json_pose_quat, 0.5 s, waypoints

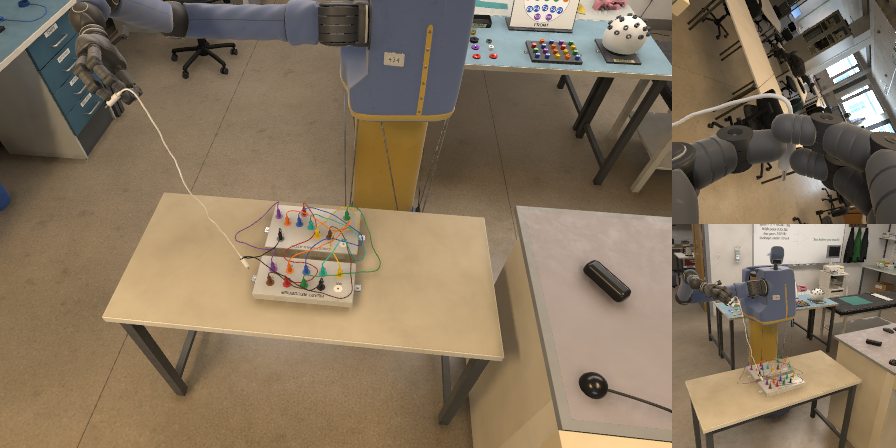R 677 -707 703, 85 48 -21, 43 -41 80, 0, tips 0 -10 159, 15 1 157, -15 16 164. Base. Camera 1490 -229 1249, -64 -1 -77, -1 100 0
{"arm": {"position": [0.677, -0.707, 0.703], "rotation": [0.141, 0.574, 0.523, 0.614], "gripper": 0.000, "thumb": [0.000, -0.010, 0.159], "index": [0.015, 0.001, 0.157], "middle": [-0.015, 0.016, 0.164]}, "base": [0.000, 0.000, 0.000]}

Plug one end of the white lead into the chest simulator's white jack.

{"arm": {"position": [0.668, -0.627, 0.691], "rotation": [0.138, 0.573, 0.524, 0.615], "thumb": [0.000, 0.010, 0.147], "index": [0.015, -0.010, 0.149], "middle": [-0.015, -0.018, 0.137]}}
